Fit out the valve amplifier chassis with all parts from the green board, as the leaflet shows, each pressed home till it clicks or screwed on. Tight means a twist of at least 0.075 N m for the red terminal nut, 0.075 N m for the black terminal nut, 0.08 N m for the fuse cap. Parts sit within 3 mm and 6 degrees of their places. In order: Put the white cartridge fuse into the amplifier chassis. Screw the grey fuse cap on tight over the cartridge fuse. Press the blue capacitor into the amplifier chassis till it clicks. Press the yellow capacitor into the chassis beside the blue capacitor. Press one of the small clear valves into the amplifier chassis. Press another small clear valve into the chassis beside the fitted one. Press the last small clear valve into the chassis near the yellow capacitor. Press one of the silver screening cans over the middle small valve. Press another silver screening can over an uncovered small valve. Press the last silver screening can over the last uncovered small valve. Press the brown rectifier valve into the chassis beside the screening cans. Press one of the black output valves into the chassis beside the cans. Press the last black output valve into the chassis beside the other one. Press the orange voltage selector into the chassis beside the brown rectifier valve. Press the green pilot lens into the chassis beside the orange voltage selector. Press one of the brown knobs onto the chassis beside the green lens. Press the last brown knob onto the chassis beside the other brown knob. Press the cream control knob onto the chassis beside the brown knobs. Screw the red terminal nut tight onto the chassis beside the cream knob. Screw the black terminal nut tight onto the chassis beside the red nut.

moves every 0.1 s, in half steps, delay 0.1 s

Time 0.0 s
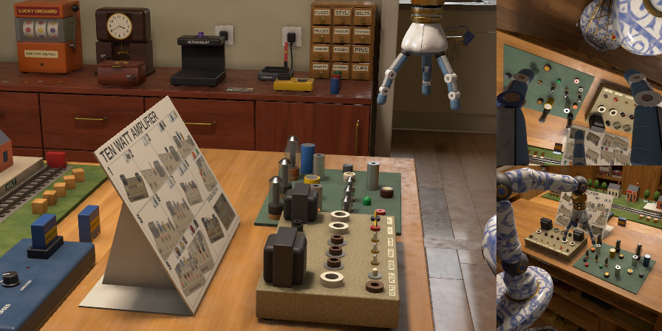C517 R586582632501600500467500406142t500418647i571541647m429541647e651502587

hold
B503499504
B512498514
B523497526
B531496535
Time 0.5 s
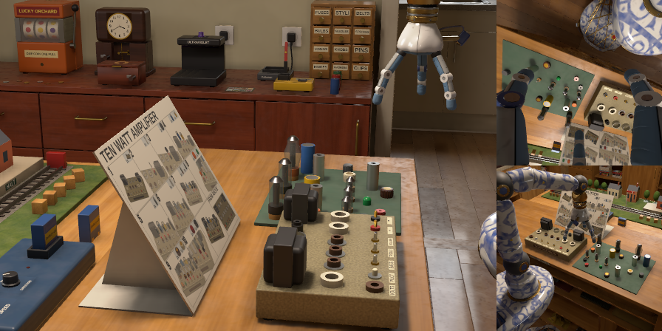C517 R579582631500600500470500404142t500418647i571541647m429541647e646502589

B534496539
B533496538
B527496531
B518497521
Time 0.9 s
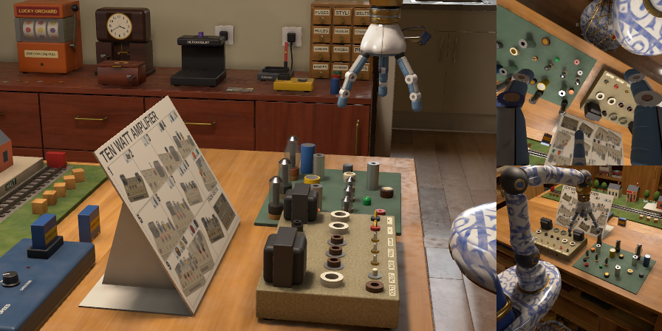C517 R561583627501600500481500402142t500418647i571541647m429541647e633502592

hold
hold
hold
hold
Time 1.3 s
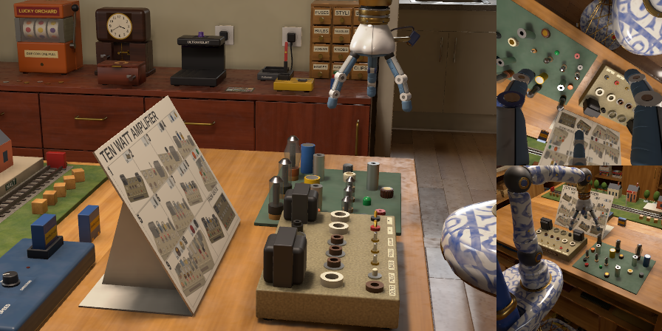C517 R559582627501600500483500402142t500418647i571541647m429541647e631502593

hold
hold
R501518520500502500500t500504500i497498500m503498500
R499538541500506500500t500509500i492495500m508495500
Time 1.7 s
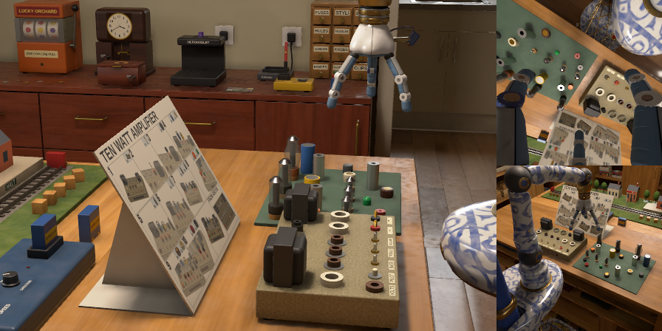C517 R559584628501600500482500402142t500419647i570540647m430540647e630502593

R497556558500508500500t500512500i490494500m510494500
R498566570500510502500t500510500i491495500m509495500
R497570575500510502500t500507500i491495500m509495500
R499570576502510500500t500505500i491495500m509495500
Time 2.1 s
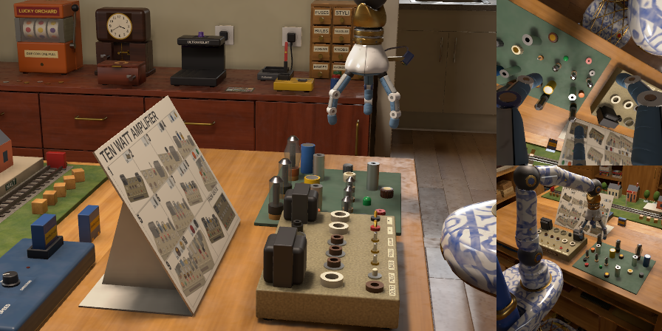C517 R559598642500600499475499403118t500433647i558533647m442533647e619504597

R499572576502510500500t500505500i491495500m509495500
R498572579502510501500t500506500i491495500m509495500
R498570579503510503500t500507500i491495500m509495500
R499570576502510501500t500508500i491495500m509495500
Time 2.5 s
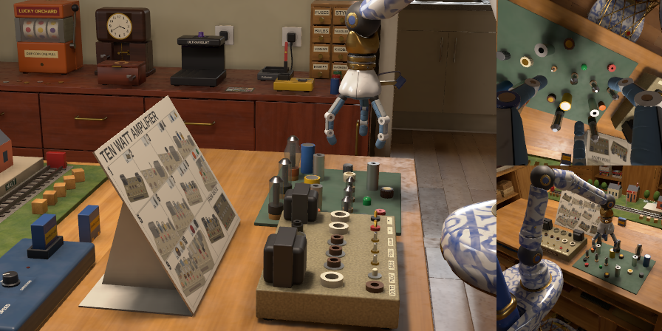C517 R559613659501600499468499405096t500440647i547527647m453527647e604509606

R498566570502510501500t500508500i490494500m510494500
R498560564502508501500t500508500i490494500m510494500
R500544545502506501500t500508500i489494500m510494500
R500526527502504501500t500508500i489494500m511494500
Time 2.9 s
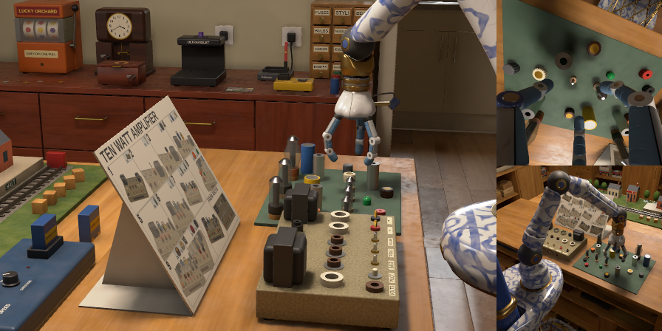C517 R559626672501600499463500407071t500450647i535520647m465520647e594517616

R499510513t500511500i489494500m511494500
R497504507t500512499i489493499m511493499
Rt500513499i488493499m512493499
R500500500t500513500i489493500m511494500
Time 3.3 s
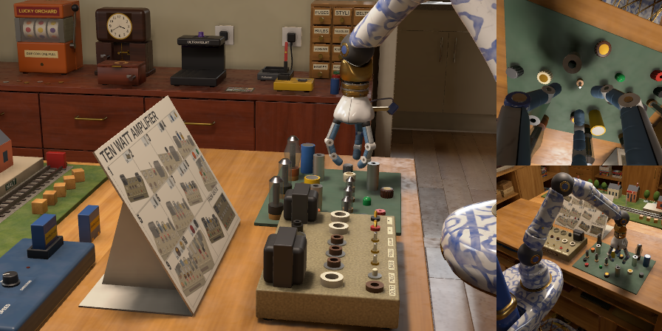C517 R559628674500600500462500408041t500465646i522512647m478512647e593518617

Rt500512500i496498500m504498500
Rt500512500i496498500m505497500
Rt500509500i499499500m501499500
Rt500506497i488493495m512493495
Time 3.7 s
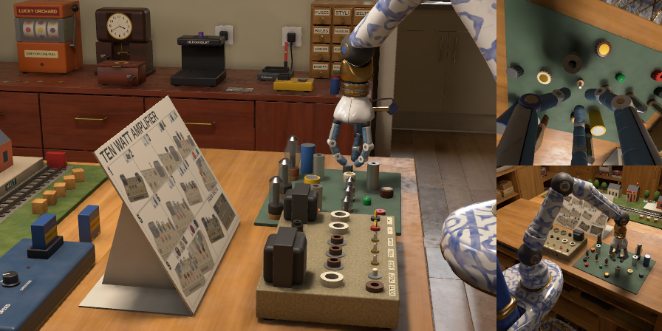C517 R559628674500600500462500408021t500479647i516509647m485509647e593518617

Rt500501500i498499500m502499500
Rt500502500i497499499m503498499
R500502500t500512496i488493493m512493493
R501518498t500502501i503502501m497502501
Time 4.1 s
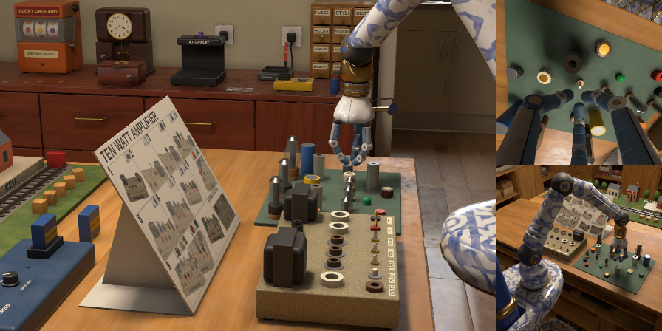C517 R559628674500600500462500408006t500485645i508505644m492505644e593518617

R501534498t500503499i497498499m503499499
R500540498t500496503i507505504m493505504
R501536498i505503502
R502528500m495503502
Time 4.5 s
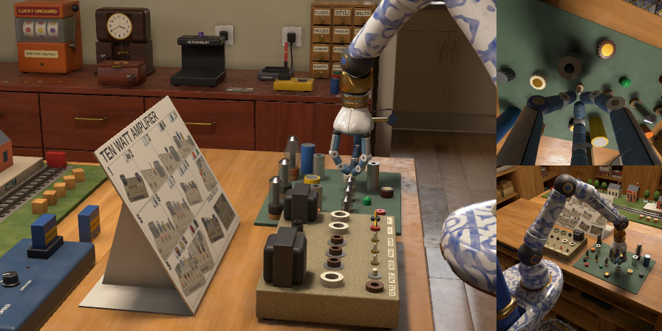C517 R559635674500600500462500407009t500486646i510506645m490506645e591520619

R500520500t500502501i499499501m501499501
R500512500t500506500i496498500m504497500
R500506500
Rt500506500i495497500m505497500
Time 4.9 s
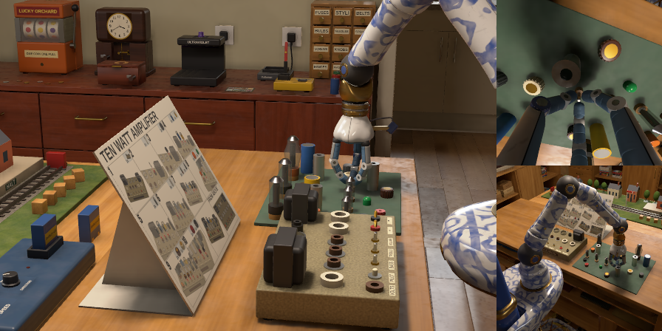C517 R559639674500600500462500408006t500489647i510506646m490505647e590522621

Rt500506500i496498500m505498500
Rt500502499i499500499m502499499
Rt500505497i494497496m507496496
Rt500508494i489493492m511493492
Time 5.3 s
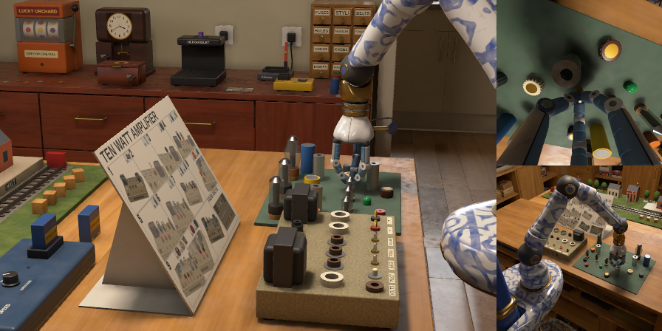C517 R559639674500600500462500408003t500492647i509505647m492505647e590522621

Rt500511493i486492491m514492490
Rt500510494
Rm513493492
R500498500
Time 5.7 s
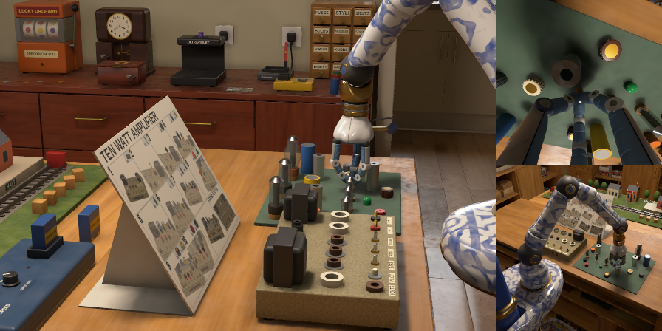C517 R559639674500600500462500408001t500493646i508505646m493504646e590522621

R500488500
R500478500
R502466500
R500456498
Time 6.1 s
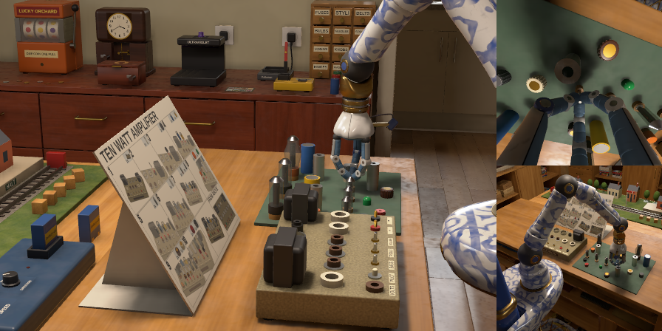C517 R559634674500600500462500407001t500493646i508505646m493504646e591520619

R496436493
R494420483500502500500e524472464
R484422458498510500500
R474436434498516499500
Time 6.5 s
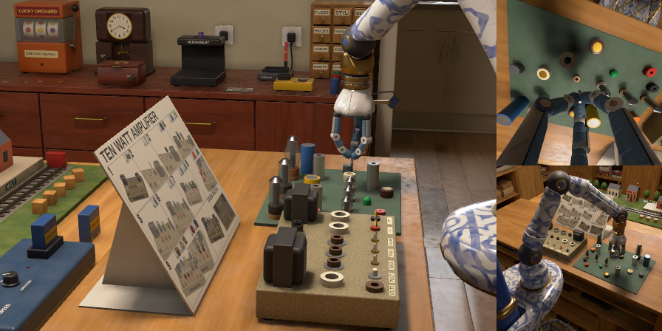C517 R557619669499600500459500409001t500493646i508505646m493504646e597514612

R467458417500520498500
R464478406500522500500
R461488402498524500500
R461490402498524499500
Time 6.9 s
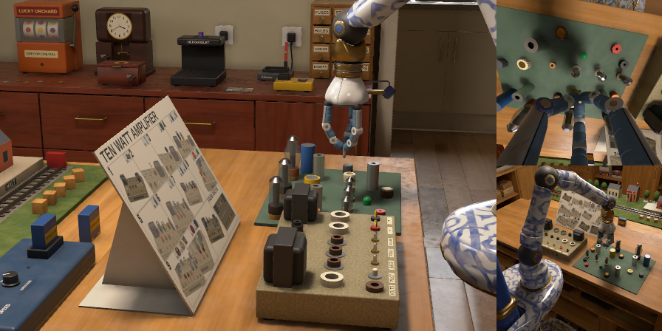C517 R551613653500600501447501415001t500493646i508505646m493504646e601510603

R461490402498522499500
R463492404498522500500
R463490404498522500500
R461490402498522500500
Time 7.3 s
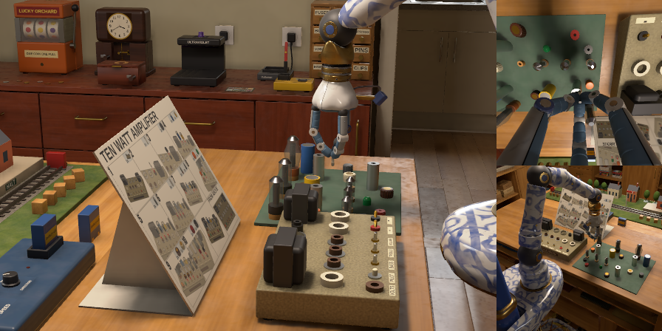C517 R541611629500600501432501427001t500493646i508505646m493504646e603508594

R461492402498522500500
R461492404498522500500
R461490404498522500500
R463490402498522500500
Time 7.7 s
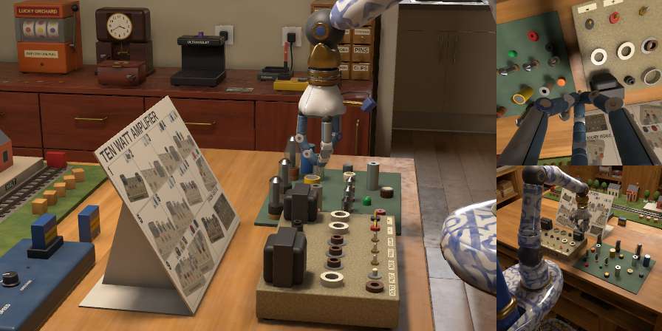C517 R532609608500600500420500440001t500493646i508505646m493504646e602508589

R463492402498524500500e483510463
R464500406498524500500
R467520417498520500500
R473536436498514500500
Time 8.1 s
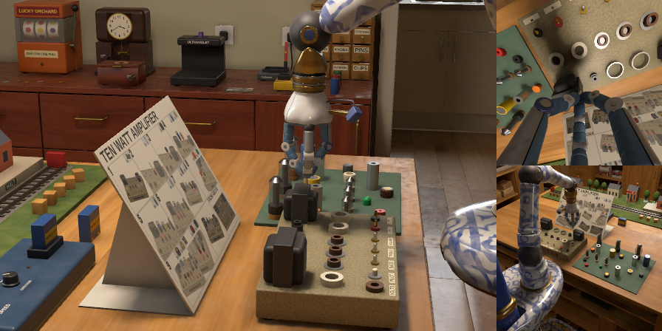C517 R524610588500600500411500454001t500493646i508505646m493504646e597511581

R486536464
R496530484500502502500
R500518498
hold
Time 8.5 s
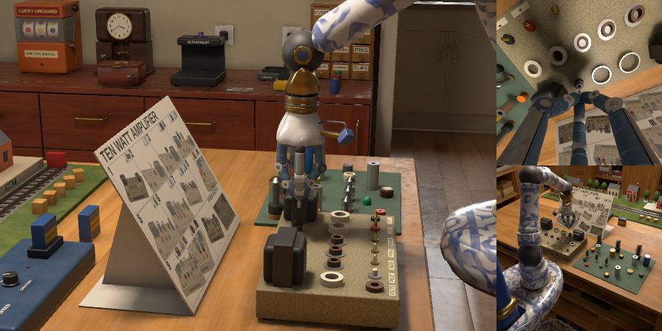C517 R522616583500600501410500457001t500493646i508505646m493504646e593513578

R500500502498500500500
hold
R500500500
hold
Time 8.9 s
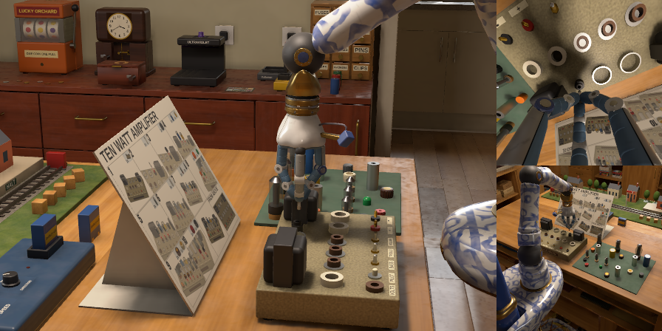C517 R522616583500600500410500457001t500493646i508505646m493504646e593513578

hold
Rt501509496m512492492
hold
hold
R499502502
